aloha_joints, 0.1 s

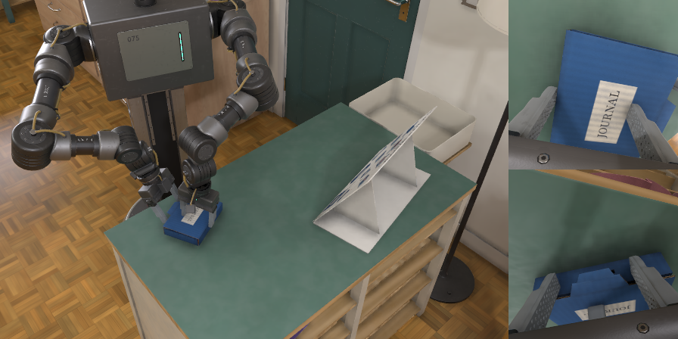R joints 80 24 -108 119 -54 -35 127, 454 -75 808, 29 31 -91, -72 69 0, 80. L joints 87 -2 -108 71 -68 9 -59, 526 -11 822, -8 -9 -99, -69 -72 12, 80. Torso joints 718. Base. Camera 1565 -201 1972, -69 25 -68, 35 94 -1
[1.526, -0.043, -1.891, 1.247, -1.191, 0.157, -1.023, 0.73, 1.397, 0.424, -1.878, 2.069, -0.946, -0.614, 2.224, 0.73, 0.718, 0.000, 0.000, 0.000]

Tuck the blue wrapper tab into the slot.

[1.513, -0.051, -1.896, 1.240, -1.184, 0.149, -1.023, 0.72, 1.397, 0.426, -1.877, 2.070, -0.945, -0.614, 2.222, 0.73, 0.718, 0.000, 0.000, 0.000]
